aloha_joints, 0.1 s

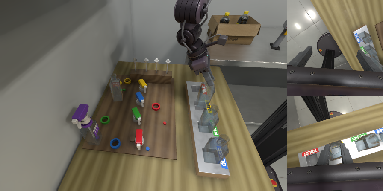R joints 69 104 -98 111 -72 28 161, 213 -393 195, -22 53 -82, 92 38 0, 25. L joints 146 -8 -135 98 -28 48 -159, 440 -50 387, 0 0 -100, 0 -100 0, 110. Torso joints 921. Base. Camera 723 -284 562, -52 -49 -70, -67 74 -2
[2.550, -0.135, -2.350, 1.719, -0.496, 0.838, -2.779, 1.00, 1.207, 1.812, -1.713, 1.933, -1.264, 0.494, 2.802, 0.23, 0.921, 0.000, 0.000, 0.000]

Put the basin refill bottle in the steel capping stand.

[2.549, -0.136, -2.351, 1.717, -0.496, 0.839, -2.779, 1.00, 1.204, 1.805, -1.715, 1.921, -1.263, 0.496, 2.796, 0.16, 0.921, 0.000, 0.000, 0.000]
